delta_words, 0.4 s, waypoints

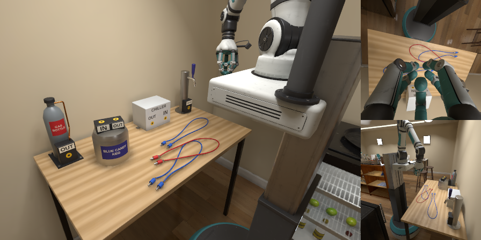R 230 213 965, 0 96 -29, -100 -3 -8, 22, tips 0 -20 147, 19 -6 147, 10 13 147, 12 -17 93, -16 -5 147. Base. Camera 606, 2 45 89, 100 -5 0

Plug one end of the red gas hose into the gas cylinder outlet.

R left 59 down 70 near 50 tipnear 10 cw 25 tipright 3 close 1t500500500i500500500m501501500r500500501l499500500 B500501500
